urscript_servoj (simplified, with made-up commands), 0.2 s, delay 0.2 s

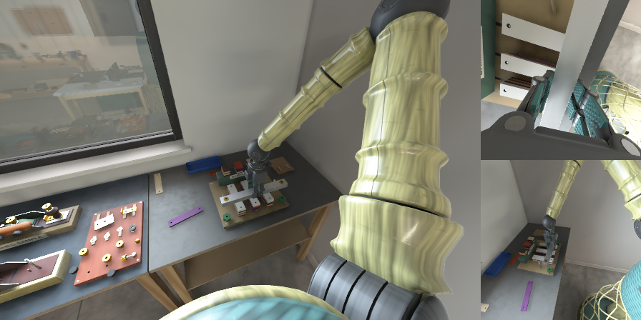R joints 146 41 -2 126 -73 -33 -36, 544 -409 124, 0 0 -100, -98 21 0, 36. Torso joints 776. Base. Camera 122 -48 757, 65 -43 -63, -55 -83 0
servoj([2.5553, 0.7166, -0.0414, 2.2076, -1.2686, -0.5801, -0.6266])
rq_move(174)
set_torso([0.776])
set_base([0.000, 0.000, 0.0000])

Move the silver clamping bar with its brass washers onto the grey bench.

servoj([2.5426, 0.6599, -0.1235, 2.3184, -1.4354, -0.4540, -0.4495])
rq_move(198)
set_base([0.000, 0.000, -0.0004])
